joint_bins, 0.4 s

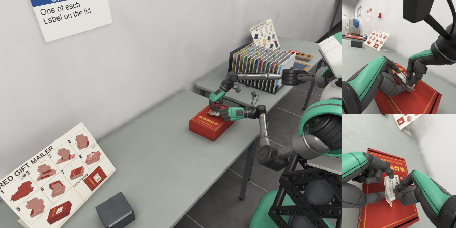R joints 68 31 -63 75 74 -60 -17, 603 -78 90, -2 -2 -100, 60 80 -3, 0, tips 13 40 123, 23 46 124, 5 49 125, -10 42 60, -22 40 55. L joints 37 -1 -65 83 -53 -89 138, 559 -57 112, 86 -17 -48, -37 -86 -35, 21, tips 10 -21 124, 15 -71 125, 6 -44 74, -10 -41 65, -22 -39 59. Torso joints 252. Base. Camera 97 1002 930, 50 -63 -59, -81 -59 -6

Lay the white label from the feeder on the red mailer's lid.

128 128 128 128 128 128 128 0 131 150 117 125 116 123 127 117 121 128 128 128 128 128 128 129 131 125 130 127 130 122 68 131 128 128 128 128 128 128 128 128 128 128 128 128 128 128 128 128 128 128
